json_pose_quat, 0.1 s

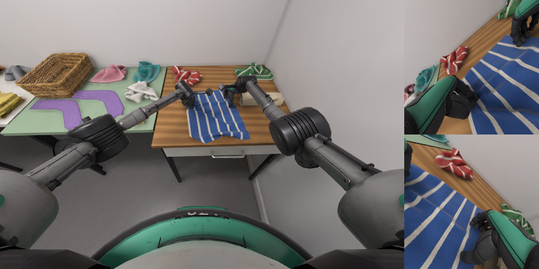R 708 -150 815, 1 0 -100, 98 20 1, 63, tips 15 8 125, 21 86 126, 4 85 125, -13 86 122, -27 86 110. L 665 57 815, 4 -1 -100, -100 -4 -4, 0, tips 13 -46 121, 21 -53 126, 3 -54 125, -13 -47 122, -28 -49 109. Base. Head 0 52. Camera 103 0 1348, 57 0 -82, 0 -100 0
{"right": {"position": [0.708, -0.150, 0.815], "rotation": [0.002, 0.632, 0.775, 0.005], "gripper": 0.063, "thumb": [0.015, 0.008, 0.125], "index": [0.021, 0.086, 0.126], "middle": [0.004, 0.085, 0.125], "ring": [-0.013, 0.086, 0.122], "little": [-0.027, 0.086, 0.110]}, "left": {"position": [0.665, 0.057, 0.815], "rotation": [0.012, -0.723, 0.691, -0.016], "gripper": 0.000, "thumb": [0.013, -0.046, 0.121], "index": [0.021, -0.053, 0.126], "middle": [0.003, -0.054, 0.125], "ring": [-0.013, -0.047, 0.122], "little": [-0.028, -0.049, 0.109]}, "base": [0.000, 0.000, 0.000], "head": [-0.001, 0.899]}

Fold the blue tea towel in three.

{"right": {"position": [0.708, -0.150, 0.814], "gripper": 0.055, "thumb": [0.016, 0.018, 0.124], "index": [0.021, 0.082, 0.125], "middle": [0.004, 0.082, 0.124], "ring": [-0.013, 0.081, 0.122], "little": [-0.028, 0.083, 0.109]}, "left": {"position": [0.665, 0.058, 0.812], "rotation": [0.011, -0.723, 0.691, -0.014], "thumb": [0.020, -0.077, 0.102], "index": [0.019, -0.030, 0.114], "middle": [0.005, -0.042, 0.120], "ring": [-0.013, -0.048, 0.122], "little": [-0.027, -0.050, 0.109]}}
